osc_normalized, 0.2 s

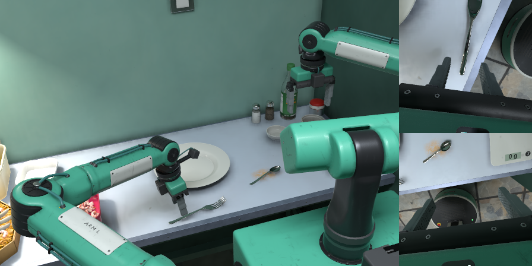R 630 -253 289, 0 0 -100, 0 -100 0, 110. L 593 174 57, 2 -14 -99, -98 -17 1, 50. Camera -351 326 894, 83 -20 -53, -27 -96 -6

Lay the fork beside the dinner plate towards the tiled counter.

[0.000, 0.002, 0.001, 0.000, 0.000, 0.000, -1.00, 0.009, -0.076, -0.030, 0.000, 0.000, 0.000, 0.09]
